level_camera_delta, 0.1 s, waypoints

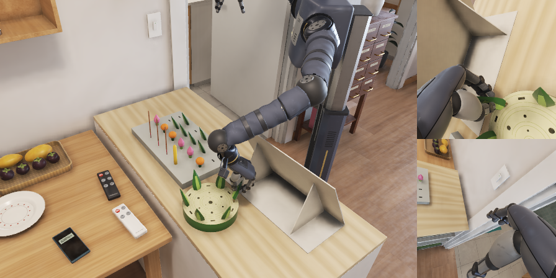R 109 504 1662, 0 100 0, -100 0 6, 96, tips 15 -12 123, 21 106 124, 4 106 125, -13 107 122, -28 104 102. L 115 854 858, -16 98 14, -99 -16 1, 6, tips 15 -36 125, 24 -57 126, 7 -58 125, -10 -40 62, -21 -40 56. Base. Camera 959, 1 60 80, 100 -2 0

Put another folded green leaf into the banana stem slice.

R500500500 L500504500500500500494t500495499i500502500m500503499r500500500l501500500 B500500500
